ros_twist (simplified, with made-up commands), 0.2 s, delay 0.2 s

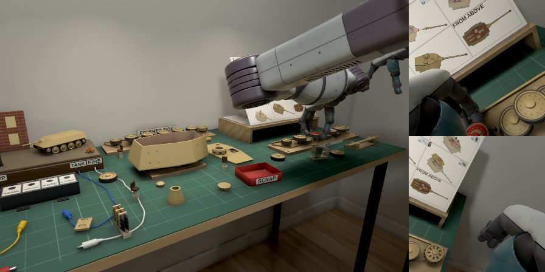R 629 -293 221, 0 0 -100, 100 0 0, 119, tips 21 -14 152, 30 130 154, 6 130 155. L 657 -14 50, 1 0 -100, -98 -19 -1, 41, tips 21 -25 153, 31 -87 154, 6 -86 154. Camera -134 773 331, 89 -35 -28, -36 -93 1

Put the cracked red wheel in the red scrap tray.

right_twist: {linear: {x: -0.001, y: -0.001, z: 0.000}, angular: {x: 0.00, y: 0.00, z: 0.00}}
right_gripper: {position: 0.119}
right_thumb: {thumb_x: 0.000, thumb_y: 0.000, thumb_z: 0.000}
right_index: {index_x: 0.000, index_y: 0.000, index_z: 0.000}
right_middle: {middle_x: 0.000, middle_y: 0.000, middle_z: 0.000}
left_twist: {linear: {x: -0.026, y: 0.066, z: 0.075}, angular: {x: 0.00, y: -0.01, z: 0.02}}
left_gripper: {position: 0.026}
left_thumb: {thumb_x: 0.000, thumb_y: 0.000, thumb_z: 0.000}
left_index: {index_x: 0.000, index_y: 0.000, index_z: 0.000}
left_middle: {middle_x: 0.000, middle_y: 0.000, middle_z: 0.000}
